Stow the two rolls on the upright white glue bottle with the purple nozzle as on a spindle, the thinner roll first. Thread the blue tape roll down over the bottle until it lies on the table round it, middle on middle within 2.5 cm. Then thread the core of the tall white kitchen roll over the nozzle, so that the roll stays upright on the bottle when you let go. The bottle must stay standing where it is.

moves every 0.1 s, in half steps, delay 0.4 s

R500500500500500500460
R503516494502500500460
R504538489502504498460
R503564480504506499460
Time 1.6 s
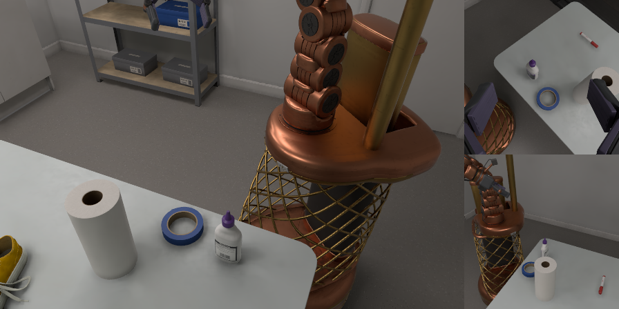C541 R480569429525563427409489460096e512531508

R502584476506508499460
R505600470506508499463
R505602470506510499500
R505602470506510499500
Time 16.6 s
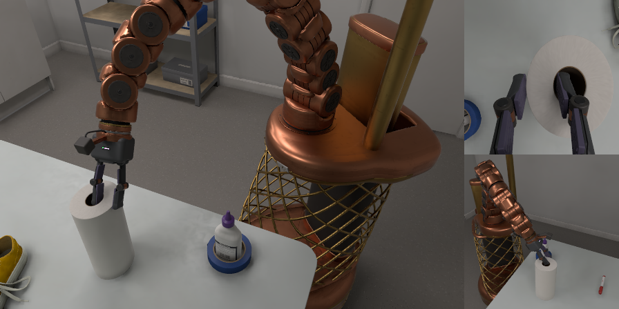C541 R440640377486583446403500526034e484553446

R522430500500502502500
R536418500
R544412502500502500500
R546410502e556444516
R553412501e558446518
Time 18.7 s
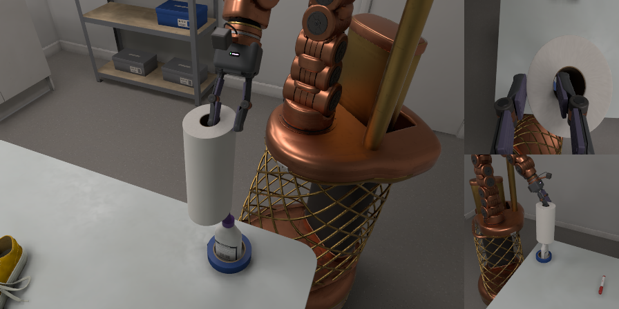C541 R504592379482583447406500533033e551519457

hold
R500510500
R502522500500500498500
R502528500
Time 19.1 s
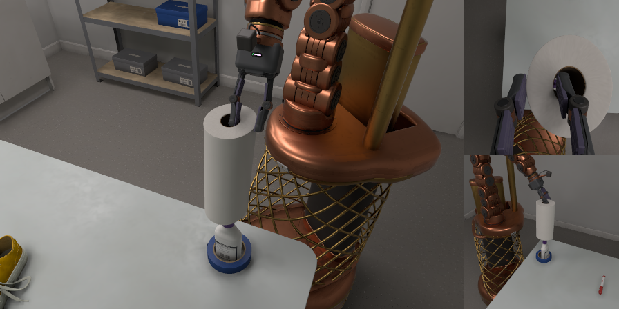C541 R511592379481583448406500533033e556519458

R502526502500500498500
R502524502
R500522502
R500520502
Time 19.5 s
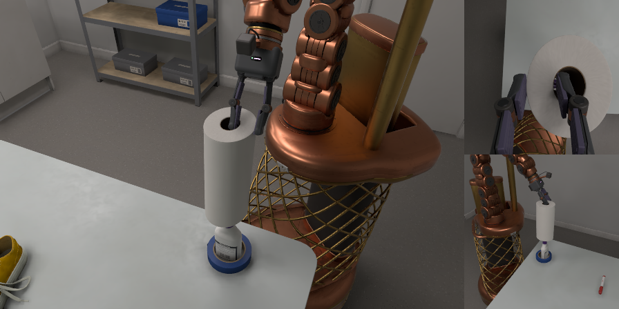C541 R511594379482583448406500533033e555519457

R500518500
R500516500
R500514500
hold
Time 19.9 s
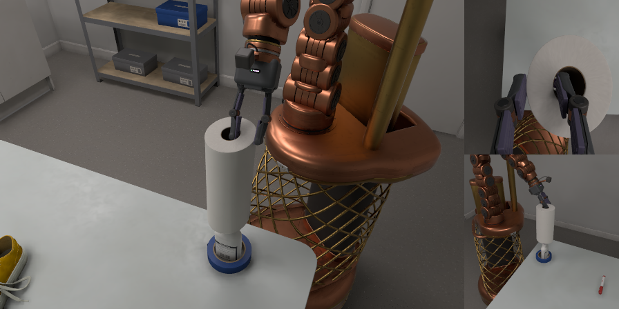C541 R511600379483583448406501533033e553521457

R500502502
R500500502
hold
R500500500
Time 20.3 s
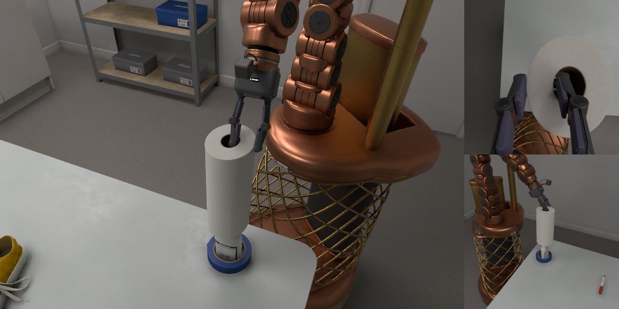C541 R511604379483583447406501533033e552522456

R500508500
R500516500
R500520502
R500518502
R500518502
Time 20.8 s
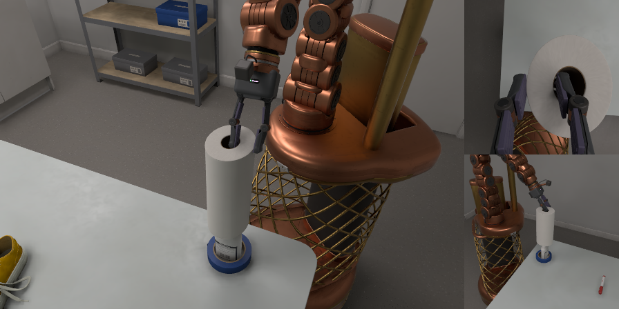C541 R511604379483583448406501533033e552522456

R500516500
hold
hold
R500500500
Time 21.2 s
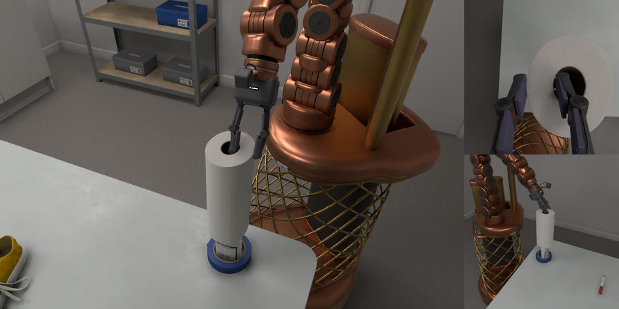C541 R511608379483583447406501533033e550524455

hold
R500502500500500498510
R502502498500500498507
R504504499500500500513
R509502497
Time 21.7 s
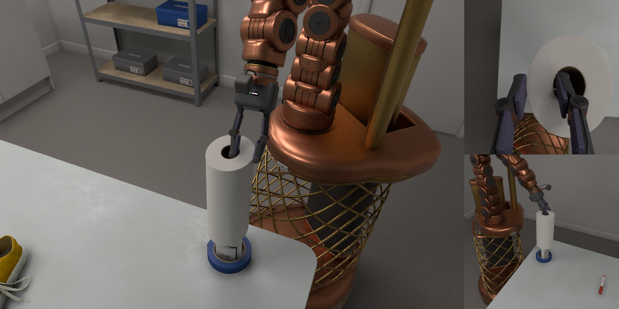C541 R511610379483583448406501533033e550524454

R511500496500500500507
R513500494
R513502494
R515502493
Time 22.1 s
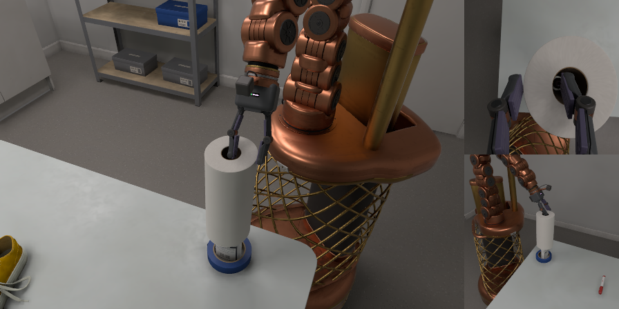C541 R512611379483584448406501533043e550525454

R518502491
R517502493
R515502493
R513502494
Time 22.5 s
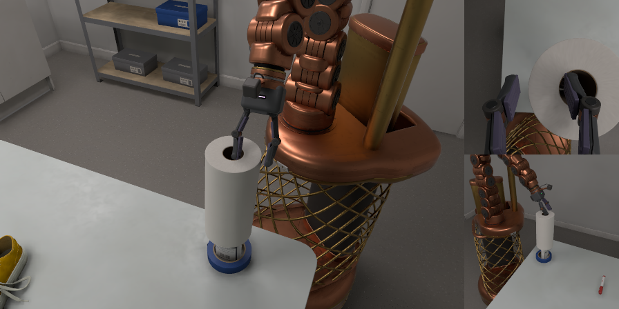C541 R515611378483584448406501533050e552525453

R511502496
R507502497e511502494
R505498497
R500486500
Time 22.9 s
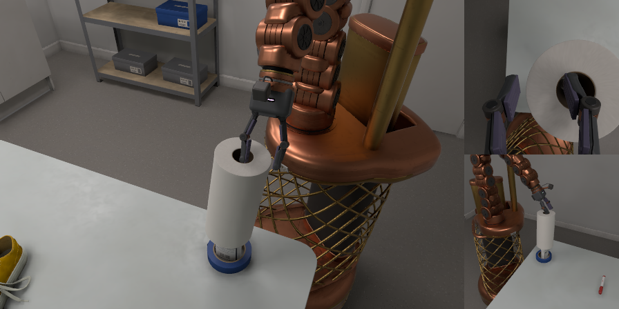C541 R518612376483584448406501533050e555525451

R497470504498500500540
R501452508498500500540
R506440515500500498540
R508432522500500498540
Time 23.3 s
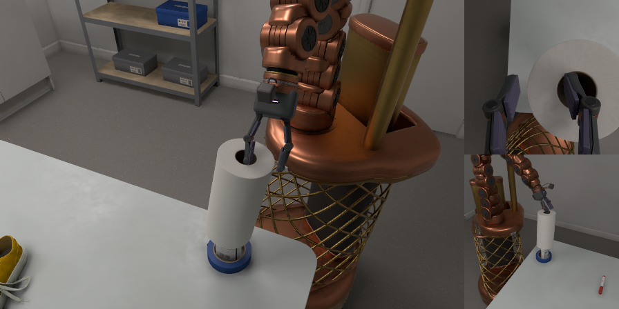C541 R520611375483584448406501533050e557525450

R510430526502500500536
R508440522
R506460515
R503484509500500498500
